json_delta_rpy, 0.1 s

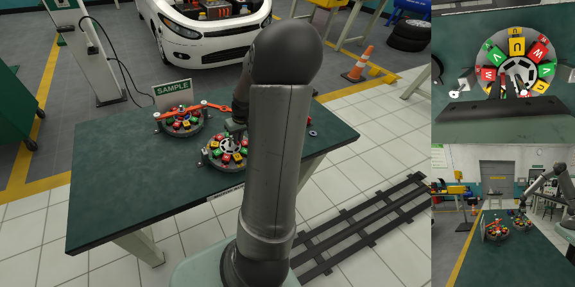R 454 -181 76, 0 1 -100, 1 100 1, 9. Camera 4 119 671, 60 -26 -75, -40 -91 0

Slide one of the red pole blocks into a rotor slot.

{"arm": {"grip": 0.22}}
